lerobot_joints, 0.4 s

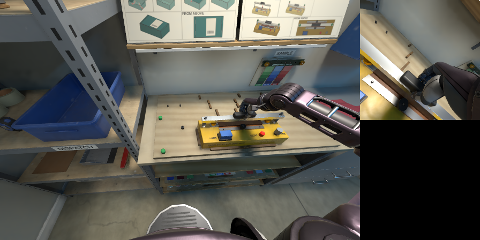R joints 72 78 -72 112 66 -61 36, 490 -326 146, 0 0 -100, 100 3 0, 20, tips 13 22 105, 18 55 105, 3 55 105, -10 54 102, -23 54 92. Torso joints 686. Base. Camera 129 -9 545, 66 -4 -75, -7 -100 0
{"j1.pos": 72.2, "j2.pos": 78.1, "j3.pos": -72.1, "j4.pos": 111.8, "j5.pos": 65.9, "j6.pos": -60.7, "j7.pos": 36.5, "grip.pos": 24, "thumb_x.pos": 12.7, "thumb_y.pos": 22.4, "thumb_z.pos": 104.5, "index_x.pos": 17.8, "index_y.pos": 54.8, "index_z.pos": 105.4, "middle_x.pos": 3.1, "middle_y.pos": 54.8, "middle_z.pos": 105.2, "ring_x.pos": -10.3, "ring_y.pos": 54.4, "ring_z.pos": 102.1, "little_x.pos": -23.4, "little_y.pos": 53.8, "little_z.pos": 92.0, "t1.pos": 686.4, "forward.pos": 0.0, "left.pos": 0.0, "turn_left.pos": 0.0}

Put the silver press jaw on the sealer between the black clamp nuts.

{"j1.pos": 72.2, "j2.pos": 78.1, "j3.pos": -72.1, "j4.pos": 111.9, "j5.pos": 65.7, "j6.pos": -60.7, "j7.pos": 36.7, "grip.pos": 46, "thumb_x.pos": 12.7, "thumb_y.pos": 14.1, "thumb_z.pos": 104.8, "index_x.pos": 18.0, "index_y.pos": 64.3, "index_z.pos": 105.4, "middle_x.pos": 3.2, "middle_y.pos": 64.1, "middle_z.pos": 105.4, "ring_x.pos": -10.3, "ring_y.pos": 62.6, "ring_z.pos": 102.2, "little_x.pos": -23.3, "little_y.pos": 65.0, "little_z.pos": 91.3, "t1.pos": 686.4, "forward.pos": 0.1, "left.pos": -0.2, "turn_left.pos": 0.0}
